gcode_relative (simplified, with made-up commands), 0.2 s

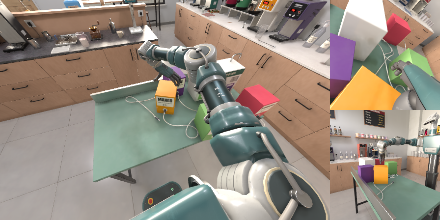R 643 -274 231, 0 0 -100, -53 -85 0, 96, tips 13 -34 109, 20 126 110, 3 122 112, -15 120 111, -31 108 98. Base. Camera 124 -33 689, 55 -24 -80, -40 -92 0

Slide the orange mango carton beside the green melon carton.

M100 (thumb) 1.6 -0.2 -0.6
M100 (middle) -0.4 4.8 -1.3
M100 (ring) 0.3 1.5 -0.7
M100 (little) 1.1 -1.1 1.5
